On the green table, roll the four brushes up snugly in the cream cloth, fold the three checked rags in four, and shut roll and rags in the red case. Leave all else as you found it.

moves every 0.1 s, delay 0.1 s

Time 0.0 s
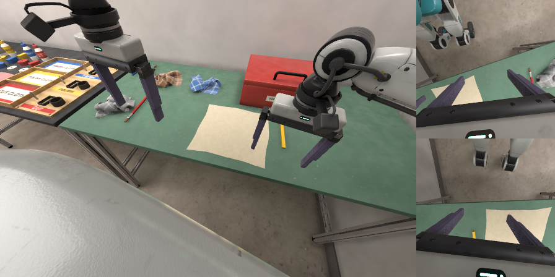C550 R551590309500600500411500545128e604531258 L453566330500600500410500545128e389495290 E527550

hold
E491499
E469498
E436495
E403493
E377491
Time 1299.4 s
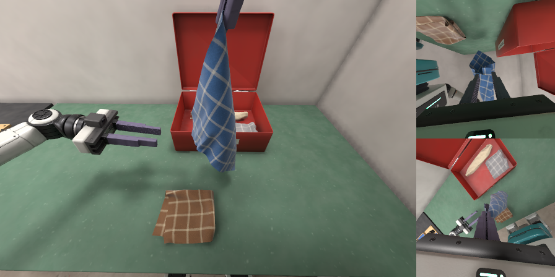C546 R507511325476596514563526427002e577488284 L466573323598518501499501600036e371558253 E500546

hold
hold
hold
hold
hold
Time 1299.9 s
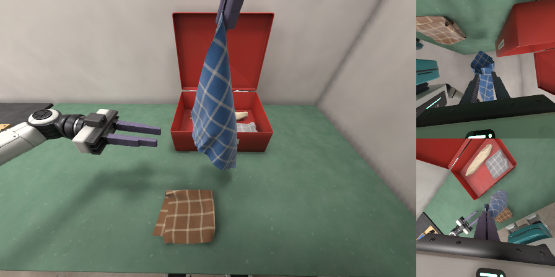C546 R507511325476596514563526427002e577488284 L466573323598518501499501600036e371558253 E500546

hold
R501500499501494499500 L502499497
R502500498502489498500 L503498495e500503497
R502500498502488498500 L504497494e500505496
R501500498501488498500 L504498494500500499500
R501500498501488498500 L503498494
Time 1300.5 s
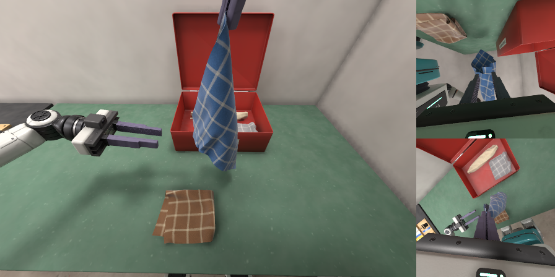C546 R508511324477596513574526438002e577488284 L467572321598518501499501600036e371559252 E500546

R502500499502488498500 L503497495
R502500498502487499500e502499499 L504497494
R502500498501487499500e502496496 L503497494501500499500
R502500498501488498500 L503497494
R502500498502488498500e500497498 L503497494
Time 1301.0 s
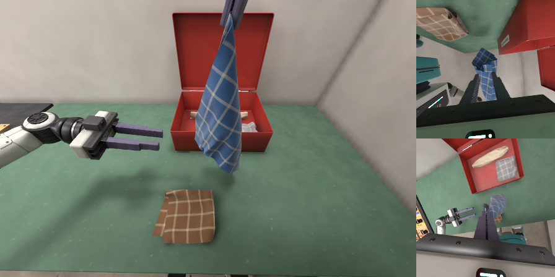C546 R509511323477597510587525458002e577488284 L469571318599516501499500600036e370558249 E500546

R502501498502488498500 L504497494
R502500498501488498500 L504497494500501499500
R501500498501488498500e499498498 L503498495
R502500499502488498500e501494495 L503498494500500499500
R503500498502488498500 L504497494
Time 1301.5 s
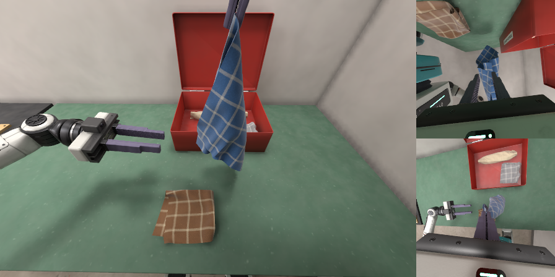C546 R510511322479597507595523480002e577488283 L471569315599515501499500600036e369558248 E500546

R502500498501488499500 L504497494
R501500499501488499500 L503497494e500504496
R501500498501489499500 L503497495500500499500
R501500498501490499500e500497497 L505498495
R502500498500489499500e501494494 L507497496
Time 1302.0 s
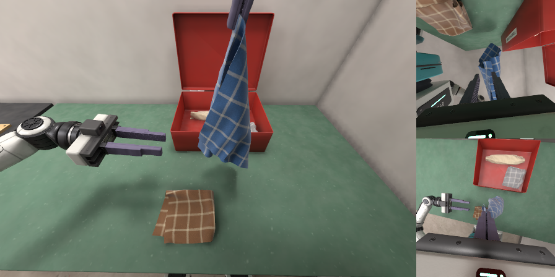C546 R511512321479598505598521502002e577488284 L473568311599514501499499600036e369558246 E500546

R502500498500489500500 L507498496500501499500
R501500498501489500500 L507498496
R501500499501490499500 L507498496
R501500498500490499500 L507498496500500500497
R501500498500489499500 L507498496500500499500
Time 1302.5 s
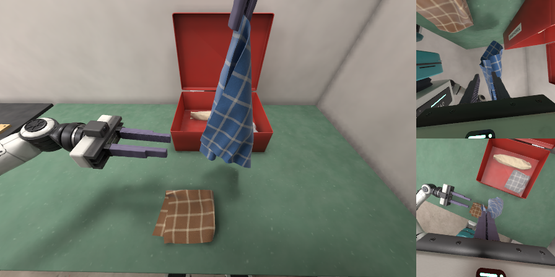C546 R511512320480598502596520521002e577487283 L477567309599513500500500600036e369559246 E500546

R502500499501489500500 L507498496
R502500499501489500500 L506498496
R502500498500489499500e498501500 L507498496
R501500498500489499500 L507498496
R501500498501490499500 L506498496500501499500
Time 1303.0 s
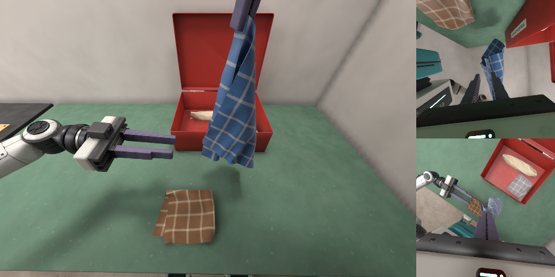C546 R512512319480598498589518541002e576488284 L481566307599512500500500600033e369559246 E500546

R502500498501490500500 L507497496
R502500498501489500500 L507497496
R502500498500489499500e498498499 L507498496500500499500
R501500499500490499500 L506499497
R500500499500494500500 L504499498
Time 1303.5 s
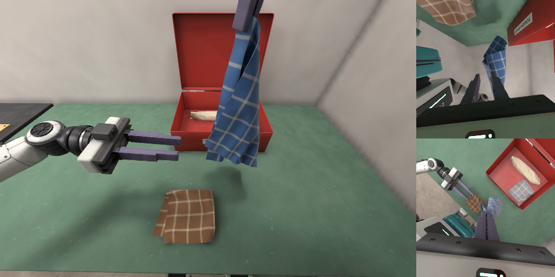C546 R513512318482598496580517558002e575488285 L484564305599511499501499600033e370560247 E500546

R500500500500498500500
hold
hold
hold
hold
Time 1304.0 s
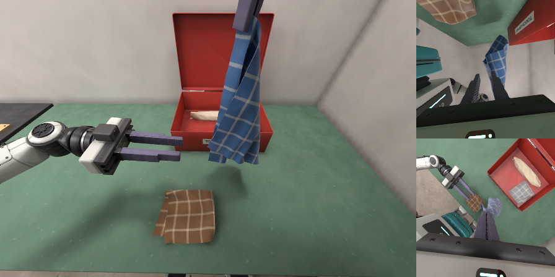C546 R513512318482598495577517561002e575488285 L485564305599511499501499600033e370561248 E500546

hold
hold
hold
hold
hold
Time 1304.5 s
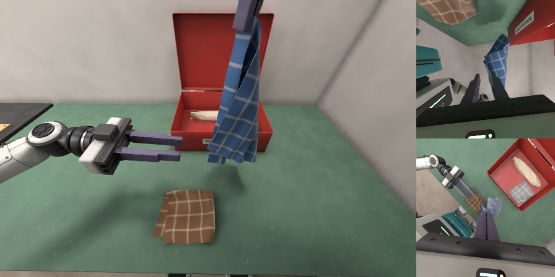C546 R513512318482598495577517561002e575488285 L485564305599511499501499600033e370561248 E500546

hold
hold
hold
hold
hold
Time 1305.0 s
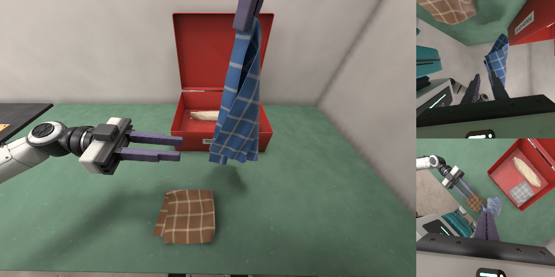C546 R513512318482598495577517561002e575488285 L485564305599511499501500600033e370561248 E500546

hold
hold
hold
hold
hold
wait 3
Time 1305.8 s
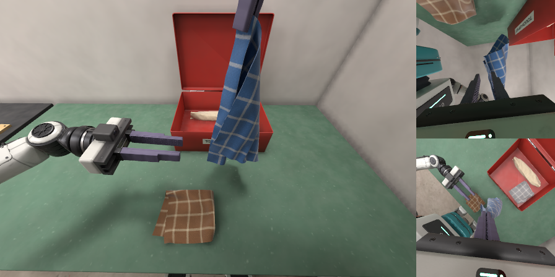C546 R513512318482598495577517561002e575488285 L485564305599511499501499600033e370561248 E500546

hold
hold
hold
hold
hold
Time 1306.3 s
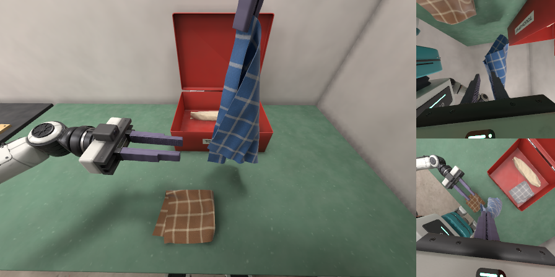C546 R513512318482598495577517561002e575488285 L485564305599511499501499600033e370561248 E500546

hold
hold
hold
hold
hold
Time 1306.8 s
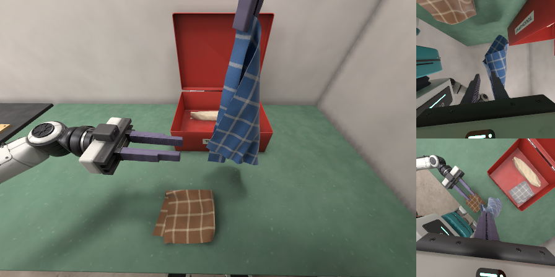C546 R513512318482598495577517561002e575488285 L485564305599511499501499600033e370561248 E500546

hold
hold
hold
hold
hold
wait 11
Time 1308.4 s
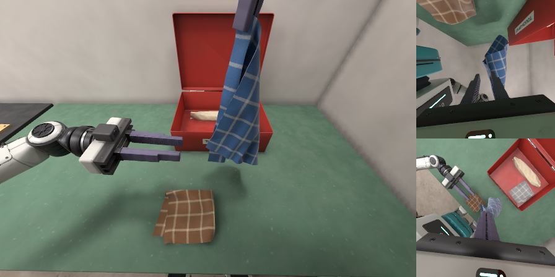C546 R513512318482598495577517561002e575488285 L485564305599511499501499600033e370561248 E500546

hold
hold
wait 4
L504501501500501500497
L508501502500503500500
L510501503500503499500
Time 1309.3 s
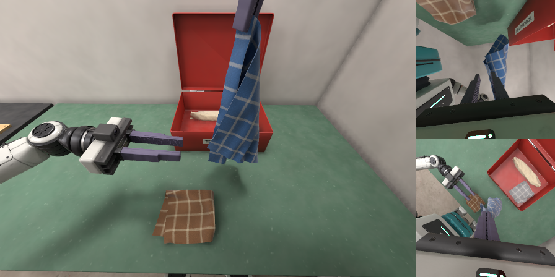C546 R513512318482598495577517561002e575488285 L486564305599511499501499600033e370561248 E500546

L510502504500502499500
L509502503499502500500
L509501503499503500496
L509502503500503500500
L510501503500503499500
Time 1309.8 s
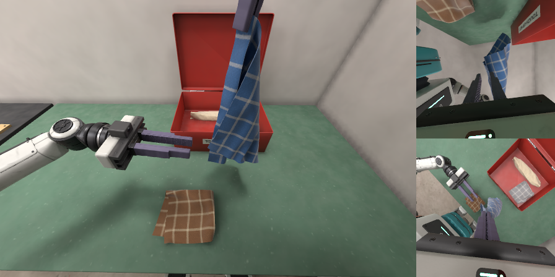C546 R513512318482598495577517561002e575488285 L491565306599510493507500600026e375566255 E500546

L510502503500502499500
L509502502500502500500
L507501502
L507500500
L506500499
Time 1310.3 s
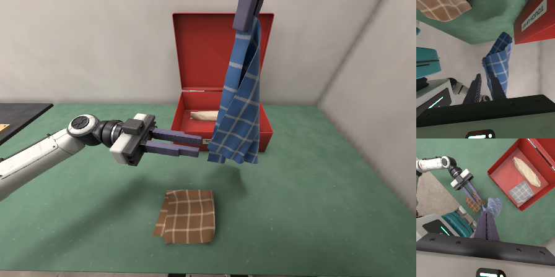C546 R513512318482598495577517561002e575488285 L496566308599509488512500599026e379569260 E500546

L506500499
L506500499
L506500499
L506500499e501498504
L506500499
